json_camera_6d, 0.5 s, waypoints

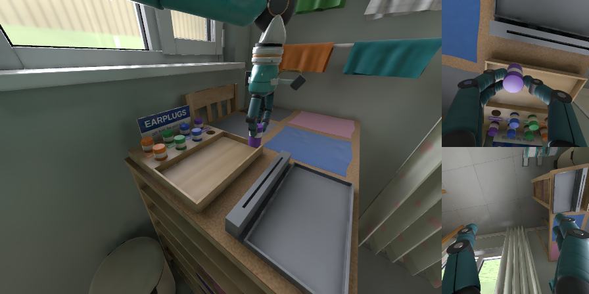R 418 -128 -148, 0 85 52, -70 -37 61, 126, tips 0 -75 146, 12 74 147, -12 74 147. L 94 -49 386, 0 85 52, -52 44 -73, 26, tips 0 21 145, 12 -22 146, -12 -23 147. Base. Head 46 31. Camera 278, 0 -85 -52
{"right": {"position": [0.418, -0.128, -0.148], "rotation": [-0.715, 0.366, -0.595, -0.699, -0.374, 0.610], "gripper": 0.126, "thumb": [0.000, -0.075, 0.146], "index": [0.012, 0.074, 0.147], "middle": [-0.012, 0.074, 0.147]}, "left": {"position": [0.094, -0.049, 0.386], "rotation": [0.854, 0.273, -0.443, -0.520, 0.443, -0.730], "gripper": 0.026, "thumb": [0.000, 0.021, 0.145], "index": [0.012, -0.022, 0.146], "middle": [-0.012, -0.023, 0.147]}, "base": [0.000, 0.000, 0.000], "head": [0.799, 0.550]}

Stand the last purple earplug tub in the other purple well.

{"right": {"position": [0.418, -0.128, -0.148], "rotation": [-0.715, 0.367, -0.595, -0.699, -0.374, 0.610], "gripper": 0.126, "thumb": [0.000, -0.075, 0.146], "index": [0.012, 0.074, 0.147], "middle": [-0.012, 0.074, 0.147]}, "left": {"position": [-0.023, -0.114, 0.505], "rotation": [0.825, 0.298, -0.481, -0.565, 0.431, -0.703], "gripper": 0.012, "thumb": [0.000, 0.010, 0.142], "index": [0.012, -0.015, 0.145], "middle": [-0.012, -0.014, 0.145]}, "base": [0.000, 0.000, 0.000], "head": [0.799, 0.550]}
